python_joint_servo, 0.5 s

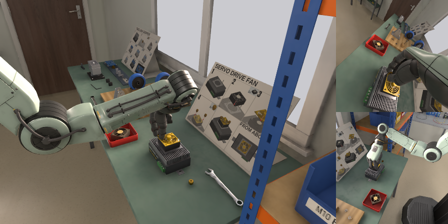R joints 16 21 82 37 -99 -80, 604 -24 109, -1 0 -100, 32 95 0, 2, tips 18 46 149, 32 68 150, 7 65 148, -13 48 74. Torso joints 730. Camera 186 -560 592, 56 66 -50, 76 -65 0
arm.servo_j([0.283, 0.373, 1.423, 0.651, -1.729, -1.399])
arm.gripper.move(0.002)
arm.move_thumb(0.018, 0.046, 0.149)
arm.move_index(0.032, 0.068, 0.150)
arm.move_middle(0.007, 0.065, 0.148)
arm.move_ring(-0.013, 0.048, 0.074)
torso.move(0.730)

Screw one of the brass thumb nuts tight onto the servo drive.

arm.servo_j([0.228, 0.157, 1.726, 0.428, -1.393, -0.717])
arm.gripper.move(0.000)
arm.move_thumb(0.022, 0.071, 0.139)
arm.move_index(0.029, 0.055, 0.145)
arm.move_middle(0.007, 0.058, 0.145)
arm.move_ring(-0.013, 0.050, 0.069)
